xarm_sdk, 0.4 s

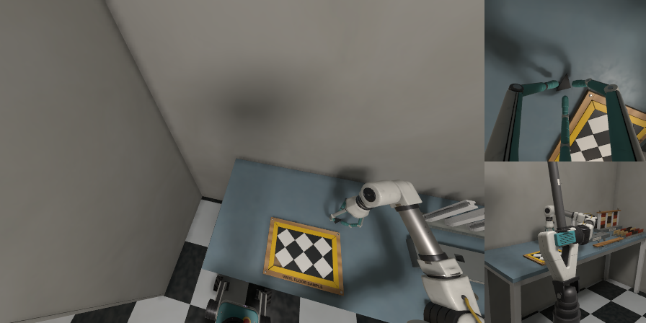R 605 -370 35, 0 0 -100, -99 12 0, 33, tips 0 -23 200, 20 12 199, -20 11 199. Base. Camera 279 7 861, 54 13 -83, 23 -97 -1
arm.set_servo_cartesian([605.0, -369.9, 34.7, 179.8, 0.2, -96.9])
arm.set_gripper_position(162)
arm.move_thumb(0.0, -23.2, 199.6)
arm.move_index(19.9, 11.6, 199.3)
arm.move_middle(-19.8, 11.3, 199.4)
base.move(0.0, 0.0, 0.0)

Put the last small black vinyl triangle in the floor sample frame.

arm.set_servo_cartesian([605.2, -370.2, 15.7, 180.1, 0.1, -96.8])
arm.move_thumb(0.0, -23.2, 199.7)
arm.move_index(19.4, 11.7, 199.9)
arm.move_middle(-19.5, 11.8, 199.6)
base.move(0.0, -0.2, 0.0)
